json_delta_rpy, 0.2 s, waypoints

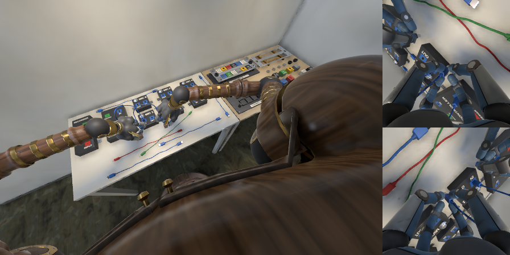R 560 -67 69, 31 38 -87, 93 7 36, 22, tips 0 -18 179, 23 0 179, 0 23 179, -20 0 179. L 561 86 67, 32 -37 -87, -93 4 -36, 22, tips 0 21 177, 20 2 177, -2 -21 177, -18 0 176. Base. Camera 93 -29 759, 42 -22 -88, -46 -89 0

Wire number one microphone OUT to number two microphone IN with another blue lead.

{"right": {"position": {"x": 8.5, "y": -28.1, "z": 28.7}, "rotation": {"roll": -0.9, "pitch": 0.4, "yaw": 12.4}, "grip": 0.09, "thumb": {"thumb_x": 0.0, "thumb_y": 2.9, "thumb_z": -0.5}, "index": {"index_x": -2.7, "index_y": 0.5, "index_z": -1.2}, "middle": {"middle_x": 0.6, "middle_y": -3.6, "middle_z": -1.0}, "ring": {"ring_x": 3.9, "ring_y": 0.0, "ring_z": -1.0}}, "left": {"position": {"x": 9.1, "y": -21.1, "z": 28.1}, "rotation": {"roll": 0.5, "pitch": 0.7, "yaw": -12.9}, "grip": 0.04, "thumb": {"thumb_x": 0.0, "thumb_y": -0.4, "thumb_z": -0.3}, "index": {"index_x": -4.7, "index_y": -2.2, "index_z": -1.8}, "middle": {"middle_x": 1.9, "middle_y": 2.6, "middle_z": -1.2}, "ring": {"ring_x": 0.8, "ring_y": 0.0, "ring_z": -0.4}}, "base": {"forward": 0.2, "left": -0.1, "turn_left": 0.0}}
